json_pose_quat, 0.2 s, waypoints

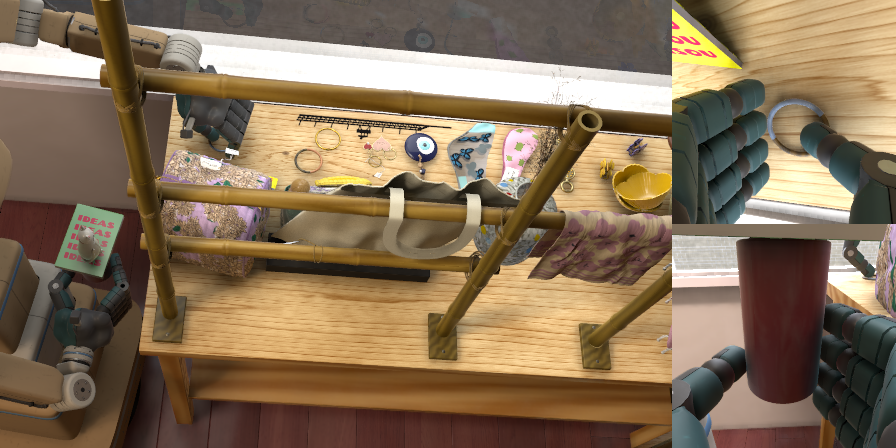R 219 106 734, -9 100 -2, 100 9 -3, 61, tips 0 -45 180, 43 41 183, 14 41 183, -14 41 183, -43 41 183. L 419 466 786, 32 -2 -95, -94 8 -32, 29, tips 0 29 180, 43 -26 183, 14 -26 183, -14 -26 183, -43 -26 183. Camera 646 -526 2448, 3 44 -90, 98 15 11
{"right": {"position": [0.219, 0.106, 0.734], "rotation": [0.524, -0.491, -0.519, -0.463], "gripper": 0.061, "thumb": [0.000, -0.045, 0.180], "index": [0.043, 0.041, 0.183], "middle": [0.014, 0.041, 0.183], "ring": [-0.014, 0.041, 0.183], "little": [-0.043, 0.041, 0.183]}, "left": {"position": [0.419, 0.466, 0.786], "rotation": [0.110, -0.668, 0.726, -0.117], "gripper": 0.029, "thumb": [0.000, 0.029, 0.180], "index": [0.043, -0.026, 0.183], "middle": [0.014, -0.026, 0.183], "ring": [-0.014, -0.026, 0.183], "little": [-0.043, -0.026, 0.183]}}

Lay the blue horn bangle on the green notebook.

{"right": {"position": [0.218, 0.106, 0.735], "gripper": 0.045, "thumb": [0.000, -0.021, 0.175], "index": [0.043, 0.030, 0.181], "middle": [0.014, 0.030, 0.181], "ring": [-0.014, 0.029, 0.180], "little": [-0.043, 0.030, 0.182]}, "left": {"position": [0.391, 0.451, 0.782], "rotation": [0.107, -0.652, 0.741, -0.120], "gripper": 0.036, "thumb": [0.000, 0.035, 0.182], "index": [0.043, -0.027, 0.183], "middle": [0.014, -0.027, 0.183], "ring": [-0.014, -0.027, 0.183], "little": [-0.043, -0.027, 0.183]}}
